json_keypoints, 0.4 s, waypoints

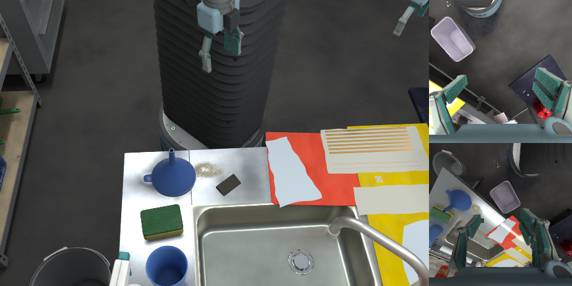R 302 -370 1051, 9 1 -100, 3 100 1, 76. L 551 213 937, 0 0 -100, 0 100 0, 120. Camera 734 -935 1714, -35 46 -82, 76 65 4
{"right": {"points": [292.0, -370.8, 1170.1, 301.0, -417.8, 1050.0, 303.8, -321.4, 1051.2]}, "left": {"points": [550.5, 213.1, 1057.3, 550.7, 282.9, 937.2, 550.8, 142.9, 937.5]}}

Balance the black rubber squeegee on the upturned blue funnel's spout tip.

{"right": {"points": [368.0, -462.9, 1112.8, 408.0, -513.3, 1000.7, 420.8, -417.8, 1003.7]}, "left": {"points": [551.1, 212.8, 1057.1, 551.1, 282.7, 937.1, 551.1, 142.7, 937.2]}}
